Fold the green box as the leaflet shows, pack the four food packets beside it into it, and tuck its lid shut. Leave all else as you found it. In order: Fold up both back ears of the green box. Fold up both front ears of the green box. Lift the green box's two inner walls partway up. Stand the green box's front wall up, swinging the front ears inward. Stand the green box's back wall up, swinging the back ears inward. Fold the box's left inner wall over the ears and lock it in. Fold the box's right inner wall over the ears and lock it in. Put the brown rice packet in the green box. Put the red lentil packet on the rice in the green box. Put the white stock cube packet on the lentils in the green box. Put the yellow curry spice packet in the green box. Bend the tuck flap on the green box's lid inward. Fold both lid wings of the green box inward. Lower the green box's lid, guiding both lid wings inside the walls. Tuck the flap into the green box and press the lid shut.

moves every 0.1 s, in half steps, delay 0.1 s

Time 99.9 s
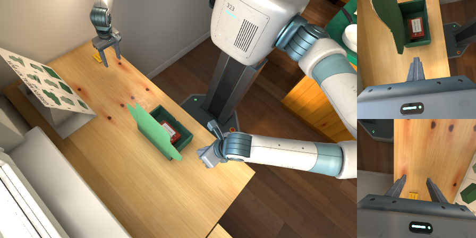C562 R430724449500600500430500429071e446637528 L537699315476594524571500570000e633607285

R413512611
R413520605
R417528590502500502500
R430532570
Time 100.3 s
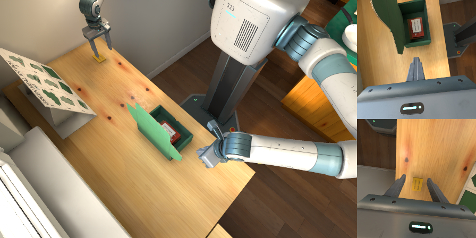C562 R413727468501600500430500428074e452630538 L537699315476594524571500570000e633607285

R455524543
R477512523
R494502508500500502500
hold
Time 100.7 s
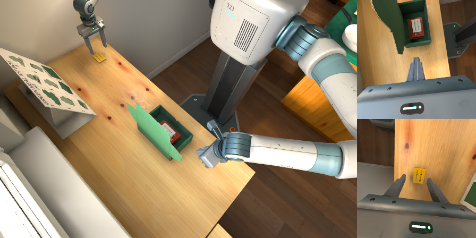C562 R407731474500600500430501428074e452630538 L537699315476594524571500570000e633607285

hold
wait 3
R504496498
R504496496
hold
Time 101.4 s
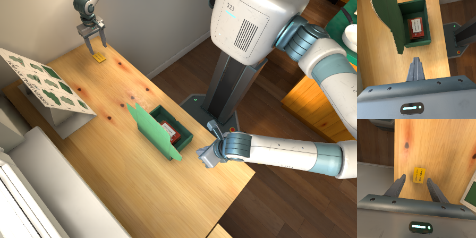C562 R407731474500600500430500429074e453630538 L537699315476594524571500570000e633607285

hold
hold
R492534498
R484566496500500500491
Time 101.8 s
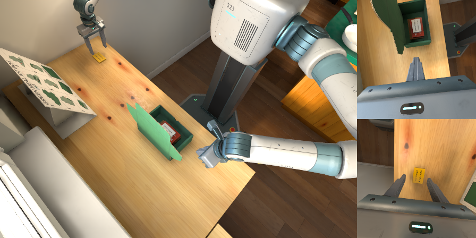C562 R407730473500600500430500429074e452630538 L537699315476594524571500570000e633607285

R484586496e477536463
R488580498e481532467
R496552500
hold
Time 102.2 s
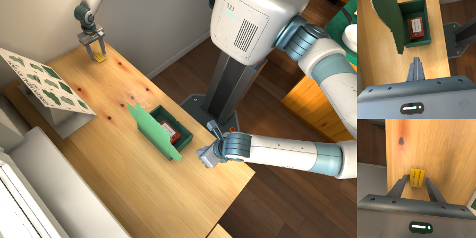C562 R405744473501600500430501429065e450635534 L537699315476594524571500570000e633607285

R502506500
R502500500500500502476
hold
R502498500
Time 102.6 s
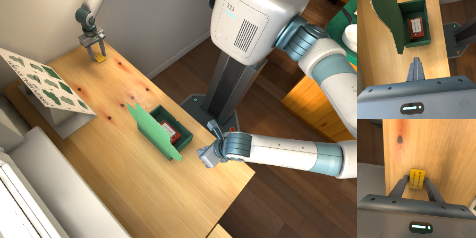C562 R404746473500600500430500429048e449637533 L537699315476594524571500570000e633607285

hold
R502496500
R502486500
R506470500
R518440499
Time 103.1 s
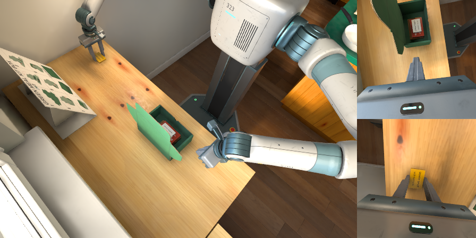C562 R404745473500600500430500429047e449636533 L537699315476594524571500570000e633607285

R530418497
R528428499
hold
hold
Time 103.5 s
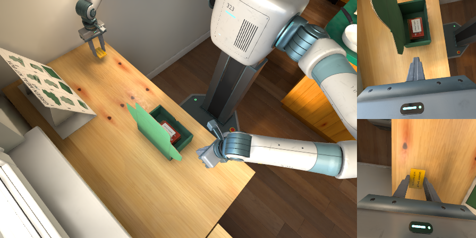C562 R408734472499600500430499429047e452631537 L538699315476594524571500570000e633607285

hold
hold
hold
R523478475
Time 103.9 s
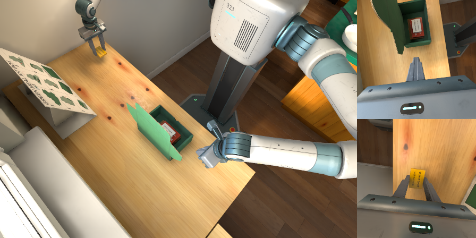C562 R408733472500600500430500429047e452631537 L537699315476594524571500570000e633607285

R542460449
R558444422
R569438410
R575442400
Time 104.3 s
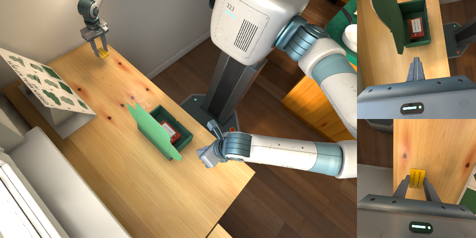C562 R416726462499600500430499429047e450632535 L537699315476594524571500570000e633607285

R581454396
R585470392
R589482393
R589490391
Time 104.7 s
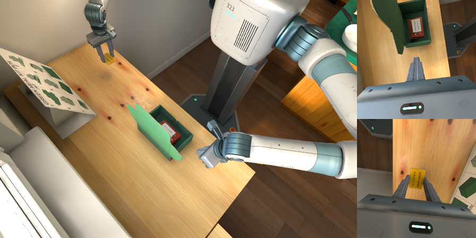C562 R427721447499600500430500429047e447635530 L537699315476594524571500570000e633607285

R589494391e461544409
R589496389e461546399
R589498389e463544389
R591498391
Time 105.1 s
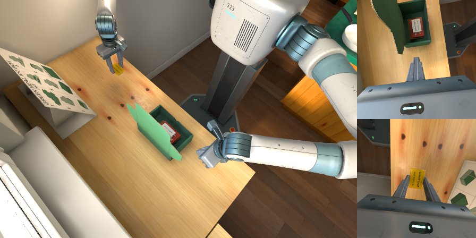C562 R443720427499600500430500429047e439644511 L537699315476594524571500570000e633606285

R591498391
R591498391500502498500
R591498391
R589496391
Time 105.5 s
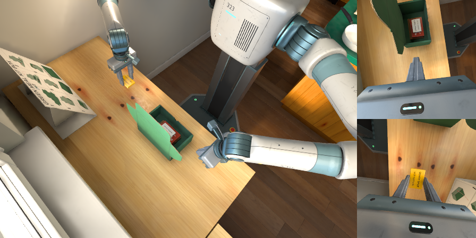C562 R456720411500600500430500429047e436650496 L537699315476594524571500570000e633606285

R589496391
R589496391
R591498391e514530352
R591498393e522526353
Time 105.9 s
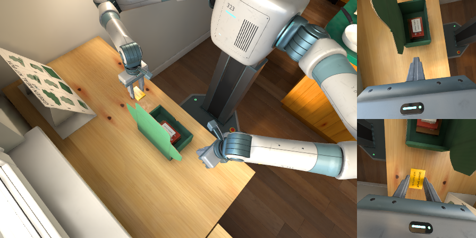C562 R470720393500600501429501429047e436657473 L537699314476594524571500570000e633606285

R593498393e528522355
R595498395
R597498397
R599498399
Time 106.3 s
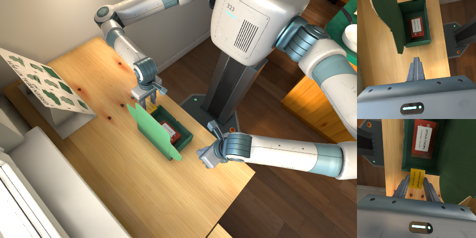C562 R486720375500600501429501429047e440661449 L538699314476594524571500570000e633607285

R597502403
R591522409
R576548418
R552570443
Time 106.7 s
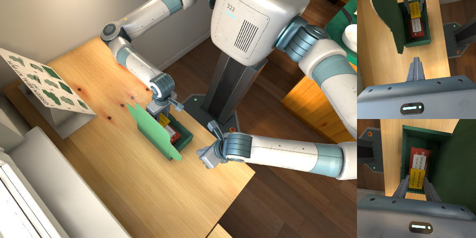C562 R501722359500600501429501429047e449664428 L538699314476594524571500570000e633607285

R527576469498502502515
R510558488
R502532498
hold
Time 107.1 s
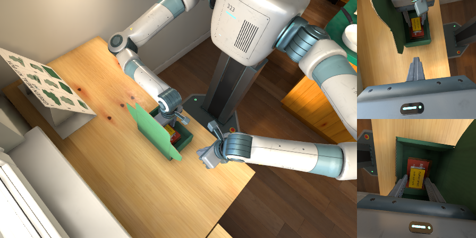C562 R506733353499600501429500430062e456670421 L538699314476594524571500570000e633606285

hold
hold
hold
hold
hold
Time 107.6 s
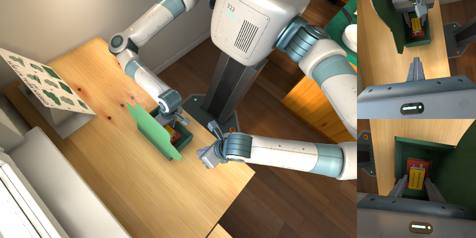C562 R506734353499600500429500430062e456671421 L538699314476594525571500570000e633607285

hold
R498498504
R498498506
hold
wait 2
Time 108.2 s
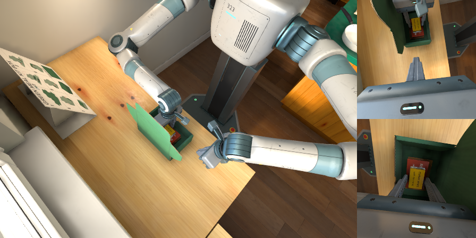C562 R506734353499600500429500430062e456671422 L538699314476594525571500570000e633607285

R498466506
R492434514
R473412533
R450414557 L498494504
R430432580 L482470505e482482501
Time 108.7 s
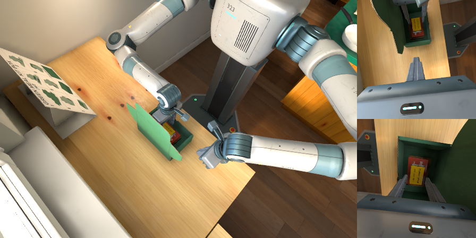C562 R503724356499600500429500430062e452665425 L538699314476594525571500570000e633607285

R415450594500498498490 L464440509e470470503
R409464599498500492500 L444412510e454454507
R407470601496500484484 L432396514e442446510
R407472597493500476500 L421394518
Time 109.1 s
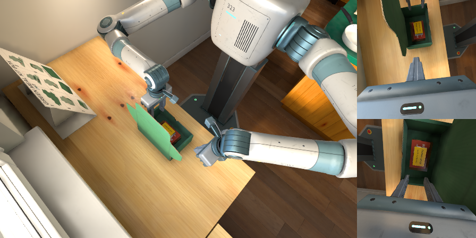C562 R492716368500600499429500430052e444661438 L533692315476594525571500570000e630602286

R407472589491500468484 L413398527
R400466563489500464500 L405412539
R395458533489500460487 L397428549e393458523
R392452491489500460500 L390448559500500502500e383464529
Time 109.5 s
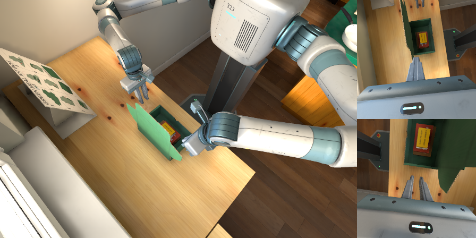C562 R476712383516599495430508429019e436657465 L520675318476594524571500570000e618594288

R401450457487502460495 L390466567e381472533
R426456434489502464500 L404486567
R452466427489502470500 L424500560
R478478445493500482500 L457504541
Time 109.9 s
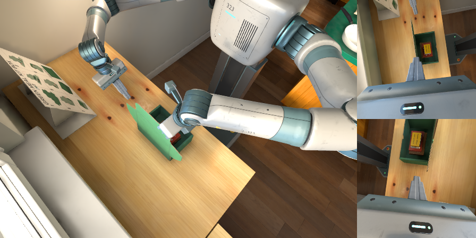C562 R459705378539592489433520429000e435655470 L501669328476594524571500570000e599588293

R493488470496500492500 L481502521
hold
hold
hold
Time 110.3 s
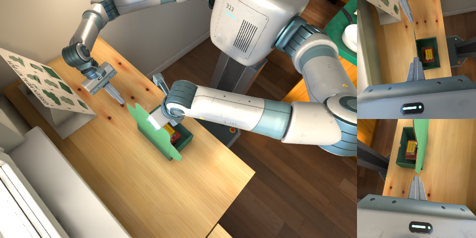C562 R456702372546588487435524428000e435655464 L495669333476594524571500570000e593588295

R502500500 L502500500
hold
R504500500
R506500498
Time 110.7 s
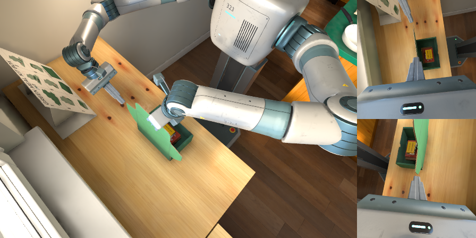C562 R456702371546588487434524428000e435655464 L495669333476594524571500570000e593588295

L504498500
hold
hold
hold
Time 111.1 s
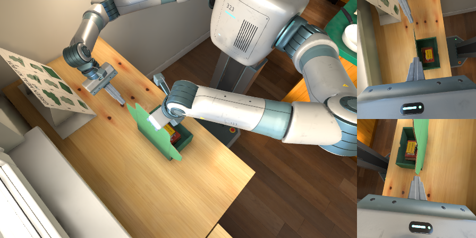C562 R457703371546588487434523428000e436655464 L496669333476594524571500570000e593588295

L506508504
L508518508
L508526510
L508524508
L514518512e498506498
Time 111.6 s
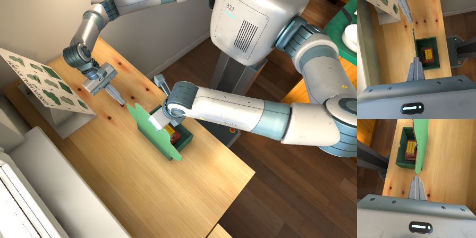C562 R457703371546588487434524428000e436655464 L496672334476594524571500570000e593589294

L521514519e502498500
L529518527
L533522531
L535532531
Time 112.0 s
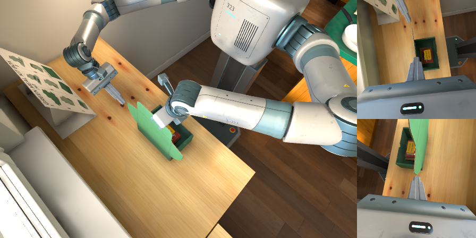C562 R457702371546588487434523428000e436655464 L498673336475594524571501571000e594588294

L535542531
L533554531
L529566527
L523568521e488522496
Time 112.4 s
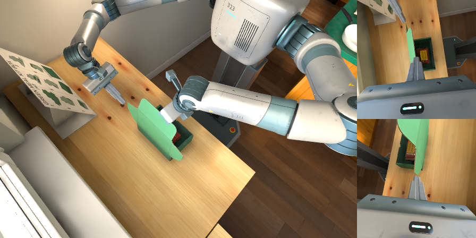C562 R457702371546588486434523428000e436655464 L504676342475594524571501571000e596588294

L520562517
L514560510
L506558506
L498554496
